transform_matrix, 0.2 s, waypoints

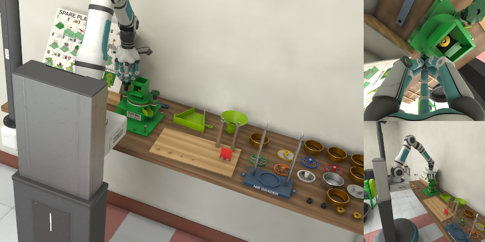R 540 75 175, 0 -4 -100, -97 22 -1, 14, tips 0 -15 147, 15 -5 147, 9 12 147, -8 13 146, -15 -5 147. Base. Camera -1106 -655 1119, 82 22 -53, 34 -93 13
matrix: -0.224 -0.975 -0.001 0.540 -0.974 0.223 -0.043 0.075 0.043 -0.009 -0.999 0.175; gripper: 0.014; thumb: 0.000 -0.015 0.147; index: 0.015 -0.005 0.147; middle: 0.009 0.012 0.147; ring: -0.008 0.013 0.146; little: -0.015 -0.005 0.147
base: 0.000 0.000 0.000

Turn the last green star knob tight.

matrix: -0.025 -1.000 -0.001 0.540 -0.999 0.025 -0.040 0.076 0.040 0.000 -0.999 0.167; thumb: 0.000 -0.016 0.147; index: 0.014 -0.005 0.147; middle: 0.009 0.013 0.147; little: -0.014 -0.005 0.147
